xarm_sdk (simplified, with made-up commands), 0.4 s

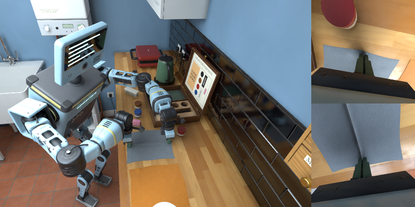R 453 -46 14, 7 5 -100, 52 -85 0, 2. L 646 72 14, 7 3 -100, 51 -86 1, 2. Base. Camera 844 -665 885, -29 73 -62, 92 39 3
right.set_servo_cartesian([452.7, -46.0, 14.2, -179.7, -4.9, 31.5])
right.set_gripper_position(18)
left.set_servo_cartesian([645.7, 71.9, 13.9, 179.4, -4.1, 30.9])
left.set_gripper_position(18)
base.move(0.0, 0.0, 0.0)

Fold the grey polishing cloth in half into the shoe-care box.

right.set_servo_cartesian([453.5, -46.0, 54.4, -177.1, -6.7, 31.3])
right.set_gripper_position(1)
left.set_servo_cartesian([646.2, 72.5, 52.4, 179.8, -5.1, 30.9])
left.set_gripper_position(0)
base.move(-0.1, 0.0, 0.0)
